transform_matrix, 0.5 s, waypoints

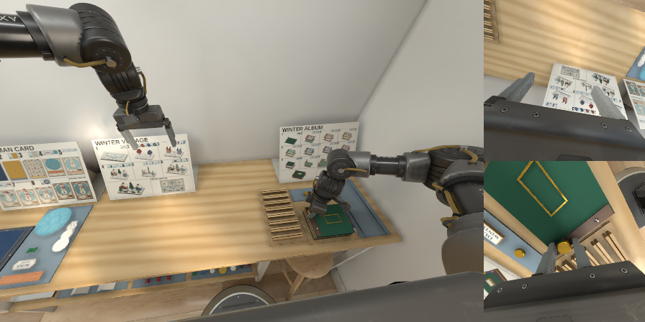R 420 -350 58, 0 0 -100, -88 48 0, 32. L 563 219 379, 0 0 -100, 0 100 0, 110. Base. Camera 130 -10 713, 69 -9 -72, -13 -99 0
right matrix: -0.480 -0.877 -0.001 0.420 -0.877 0.480 0.002 -0.350 -0.001 0.002 -1.000 0.058; gripper: 0.032
left matrix: -1.000 0.000 -0.001 0.563 0.000 1.000 0.000 0.219 0.001 0.000 -1.000 0.379; gripper: 0.110
base: 0.000 0.000 0.000

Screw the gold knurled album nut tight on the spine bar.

right matrix: 0.670 -0.742 -0.001 0.420 -0.742 -0.671 0.001 -0.350 -0.002 0.000 -1.000 0.058
left matrix: -1.000 0.000 -0.001 0.562 0.000 1.000 -0.001 0.220 0.001 -0.001 -1.000 0.379
